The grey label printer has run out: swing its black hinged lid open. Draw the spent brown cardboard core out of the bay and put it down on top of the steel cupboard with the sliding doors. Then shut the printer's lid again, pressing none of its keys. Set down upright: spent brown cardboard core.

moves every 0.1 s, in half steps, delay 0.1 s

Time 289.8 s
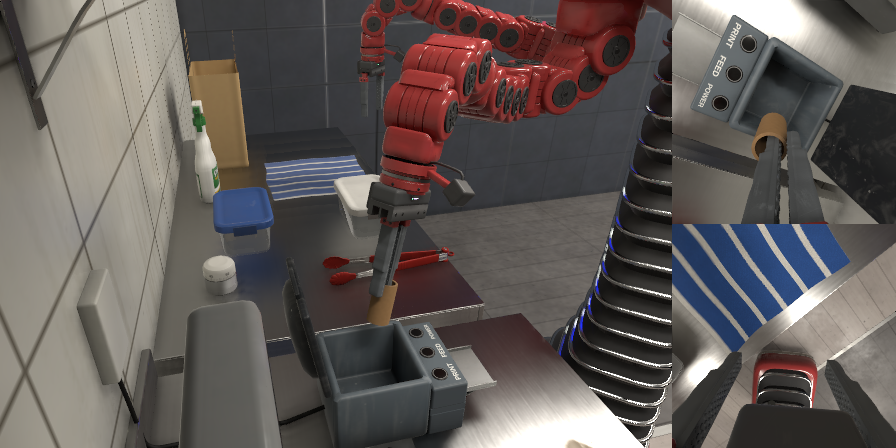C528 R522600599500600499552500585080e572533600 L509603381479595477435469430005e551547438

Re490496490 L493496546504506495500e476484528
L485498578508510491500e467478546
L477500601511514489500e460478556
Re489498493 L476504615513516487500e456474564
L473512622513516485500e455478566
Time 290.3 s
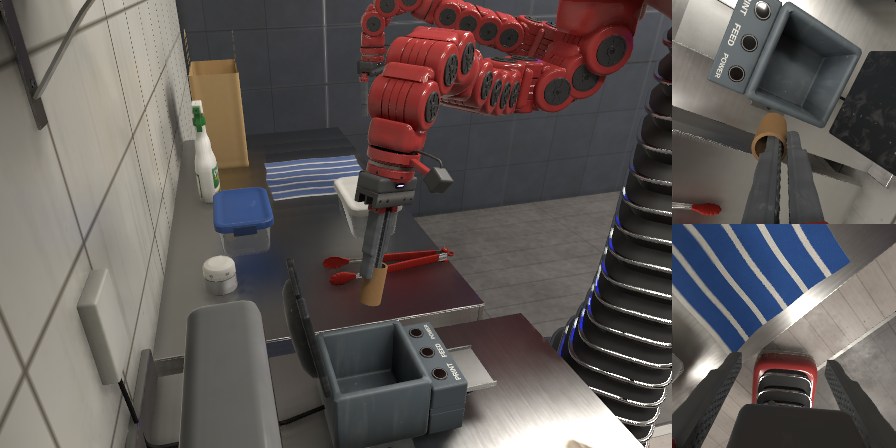C528 R522600599501600499552500585080e572533600 L505603397483597484429477434005e546545448

L474526626515518483500
L475538624515518483500
L477556617515518483500
L481570603516516485500
L485584585513514487500
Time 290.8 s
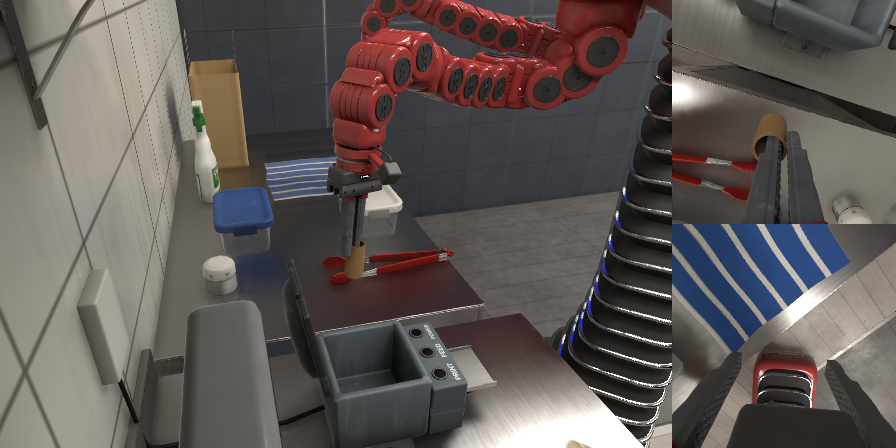C528 R522600599500600499552500585080e572533600 L499613423494600496419493442005e538547461

L489588564511512491500
L494584541
L500574526
L501558512
L502544506
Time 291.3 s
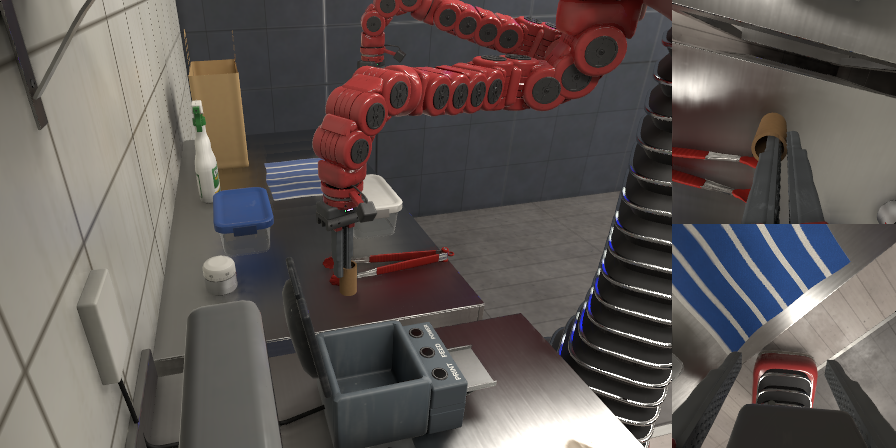C528 R522600599500600499552500585080e572533600 L497631432499600501415500447005e536554465

L502532503500500500500
L504522502
L504512502
L506508501
hold
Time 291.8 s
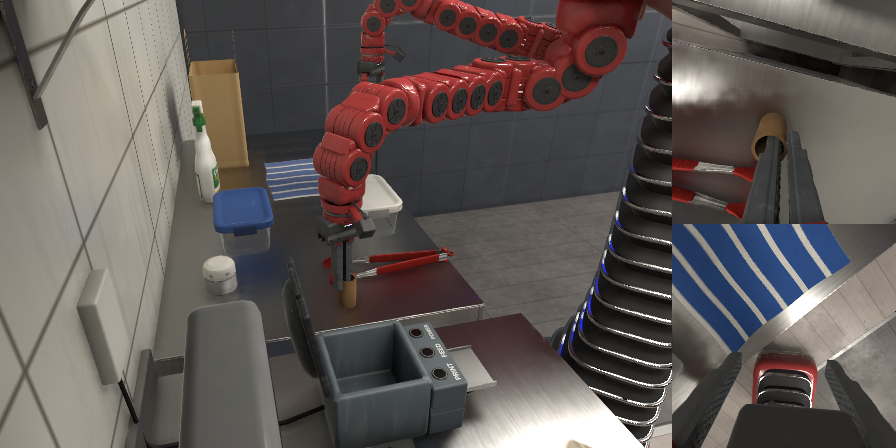C528 R522599599500600499552500585080e572533600 L497636432499600501415500447005e535557464

hold
hold
L506504501500500500511
hold
hold
hold
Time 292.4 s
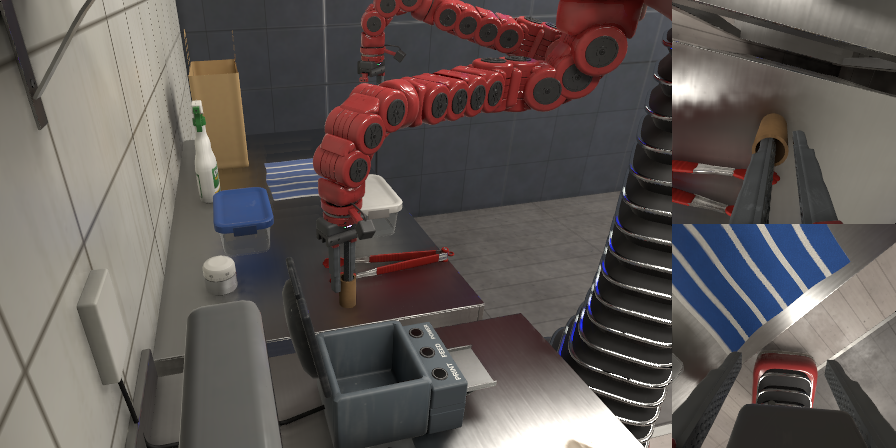C528 R521600599500600499552500585080e572533599 L497637432499600501415500447016e535557464

hold
L504488502
L504480502
L503464500
L504452502
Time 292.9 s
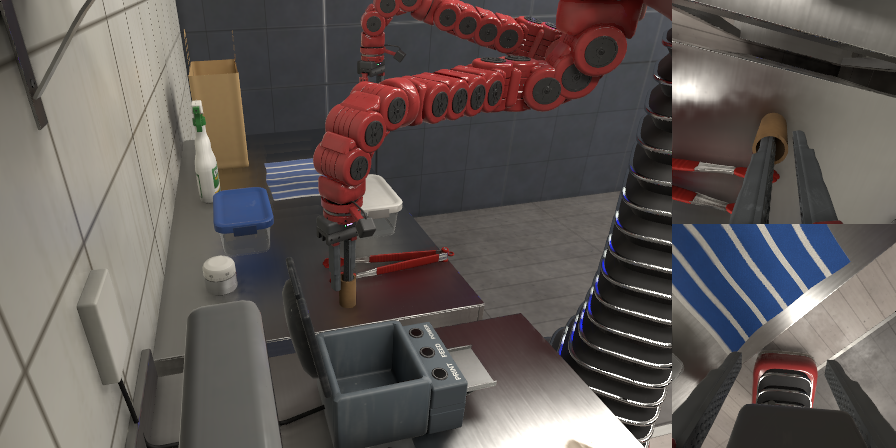C528 R522600599500600499552500585080e572533600 L497634432499600501415500447016e535556465

L504442502
L504440502
L504456502
hold
hold
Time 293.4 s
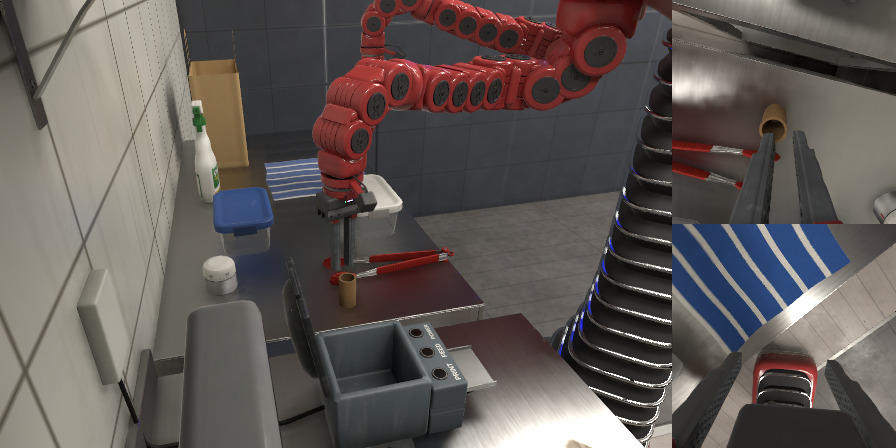C528 R522600599500600499552500585080e572533599 L497624432499600501415499447016e536552465

L504498502
hold
L503494500498500501513
L500478487496502505500
L496458472490504510500
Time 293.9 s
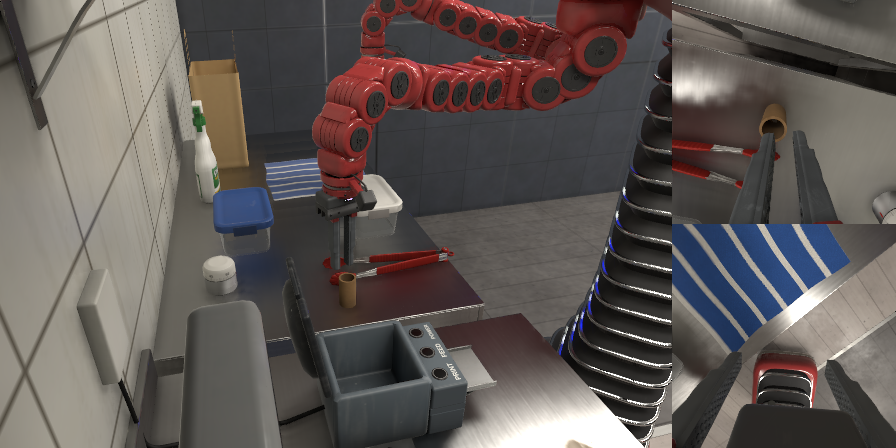C528 R522600599500600499552500585080e572533600 L497623432498600500415499447023e536552465

L494434449484508515500
L491416433478510520500
L489402417474512522500
L490400409473512524500
L489400402471514525500
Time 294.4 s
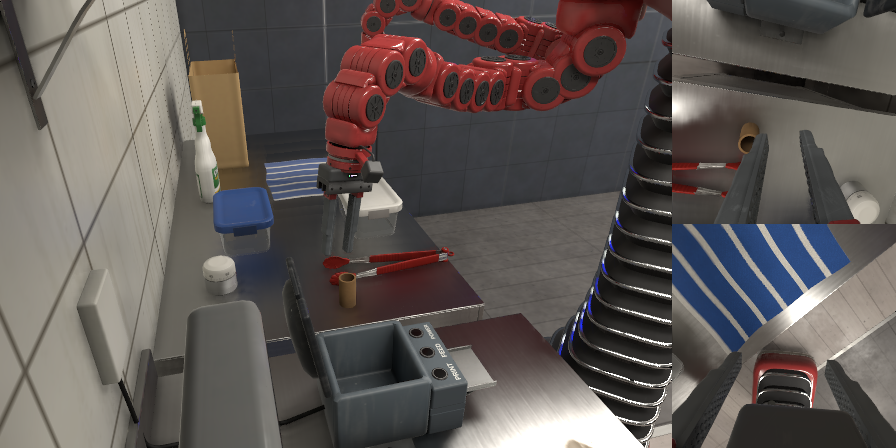C528 R522600599500600499552500585080e572533599 L494606417483598485413479455029e540547463

L490404396471514525500
L488408393471514525500
L487412389471514525500
Re491496492 L483424384471512525500e517484441
Re491496492 L480440384473512524500e517494437
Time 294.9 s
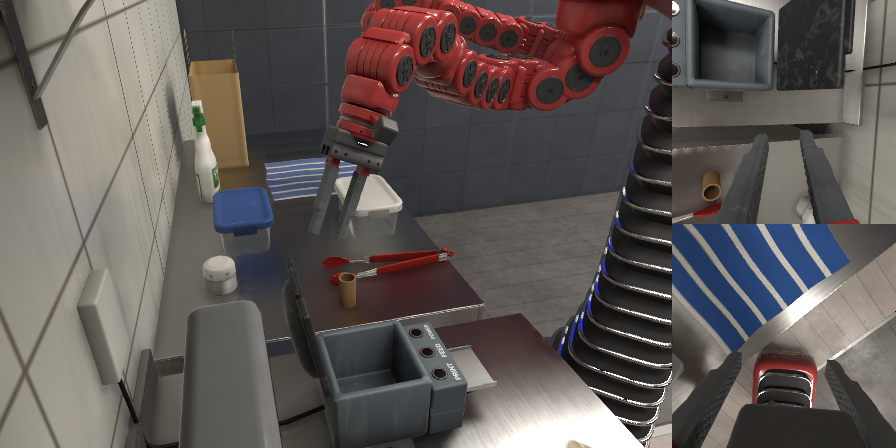C528 R522600599500600499552500585080e572533600 L491587394465588469415456471029e545541453

Re490496490 L474468391476510521500e510508431
L470496406482508516500e507514434
Re489496493 L470522429e499518440
L473536452e496514452
Re495490494 L479536473e493510468
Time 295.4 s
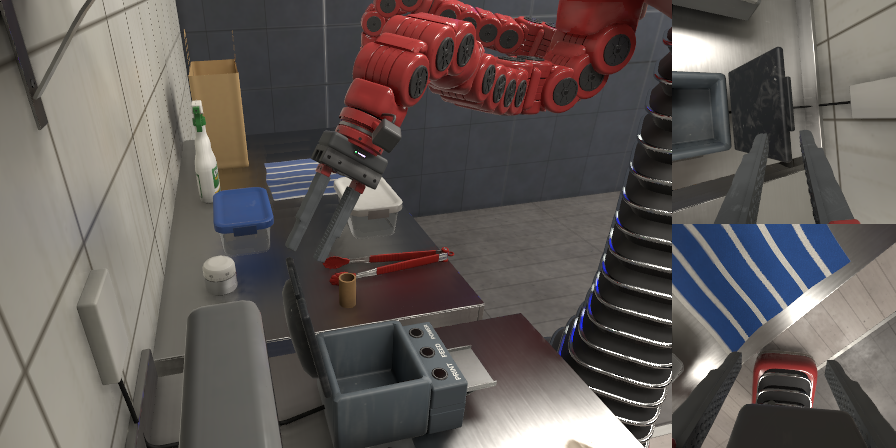C528 R522599599500600499552500585080e572533600 L484585374455580461419445481029e547542439

L488530484e494512479
L499518496e496512488
L512514503501500502500
L528502506502502506500
R508500501e491496492 L542498508503502508500e524538502
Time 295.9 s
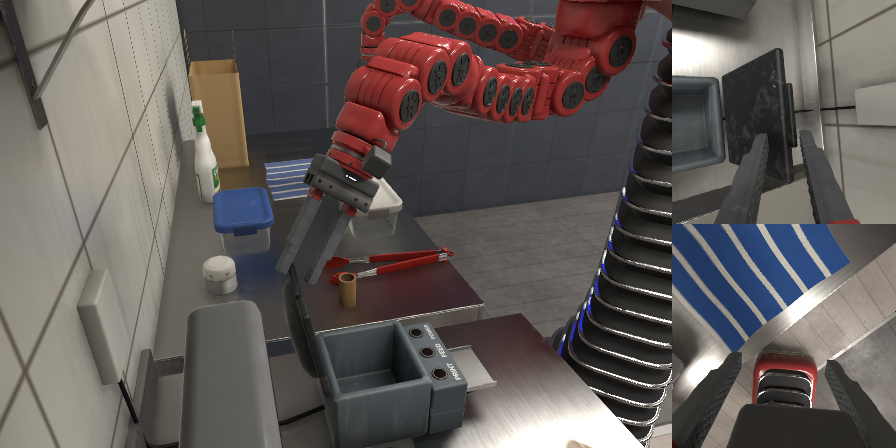C528 R522599599500600499552500585080e572533600 L483590373453580462419444481029e548548436

Re492496493 L557498511506504511500e542546498
L567502514507504509500
L569506514507506512500
L564508514507506509500
L543506510
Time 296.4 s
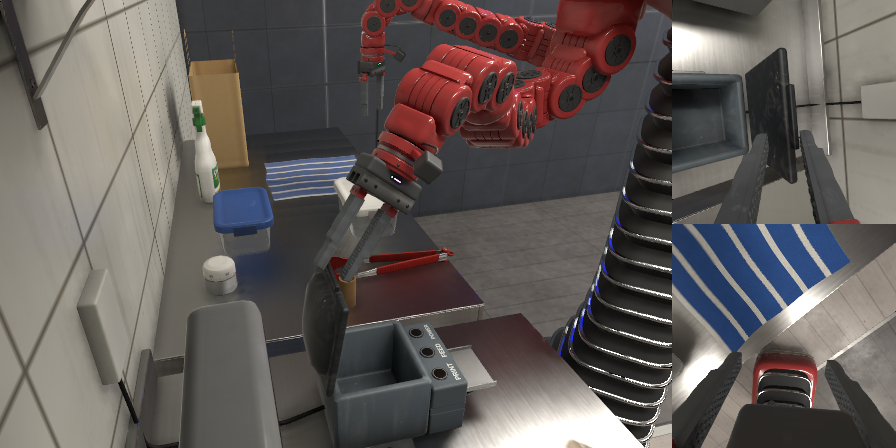C528 R522599599500600499552500585080e572533600 L496590375446577466423438482029e561559434

L523502507
R506500501 L508500504
L504498502501500502500
hold
hold
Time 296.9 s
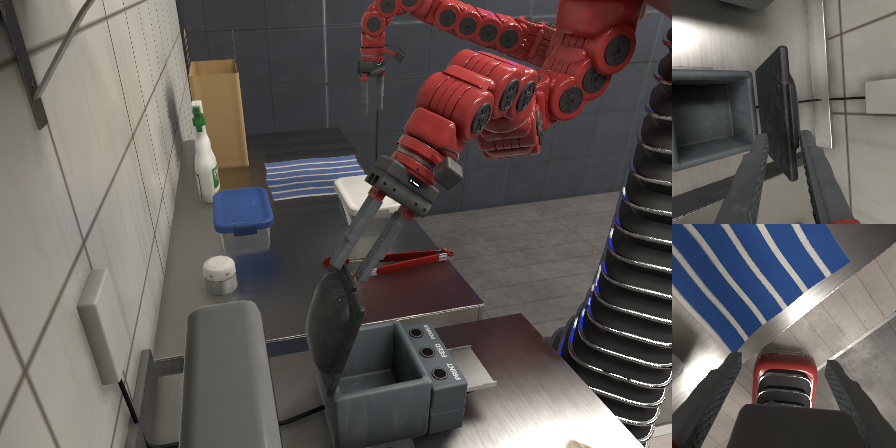C528 R522600599500600499553500585080e572533600 L498591376445577468424438482029e565560433

L520496502501502504486
R507498502 L534496504503504508500
L551506506505506509500e560532479
L554518511506506511500e575548469
L560540512507508512500e593570460
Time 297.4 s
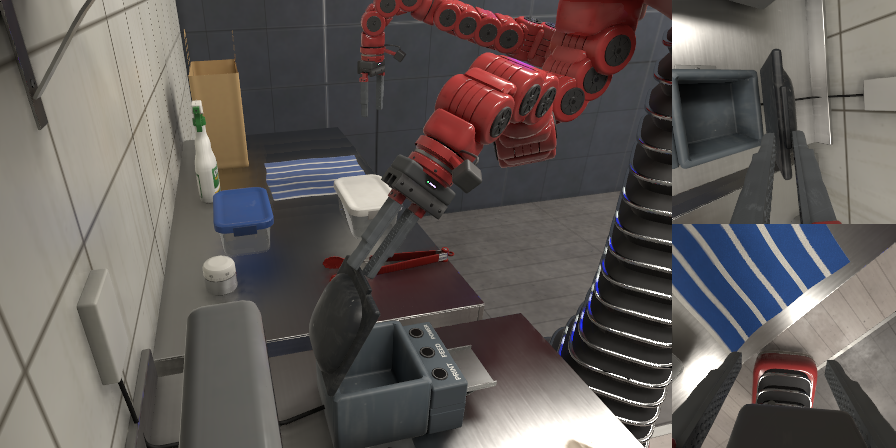C528 R522599599500600499552500585080e572533600 L505592377441575470426435483015e575565430

L559552515507510515500e600578463
R506500501 L559566515509512515500
L555570515508512517500
L547570514508512517500
L540572512507510515500
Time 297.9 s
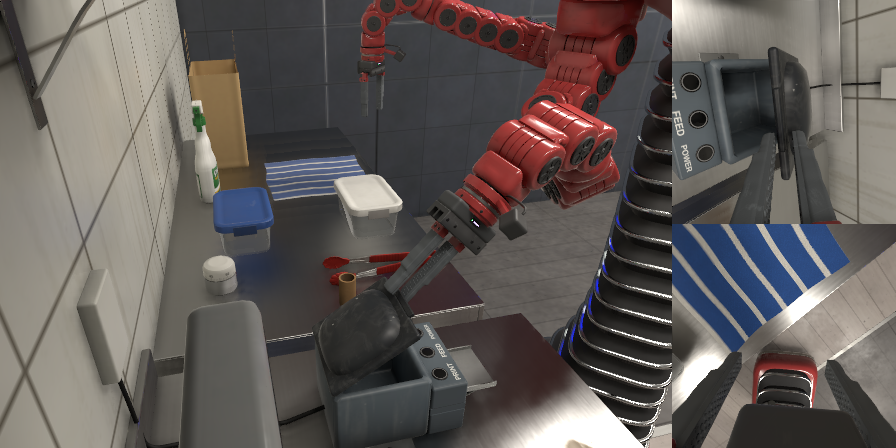C528 R522599599500600499553500585080e572533600 L516606380431569479432428485015e597581424

L529562508505508514500
L522556506503504510500
L513544500501502507500
L508540501
L504532502
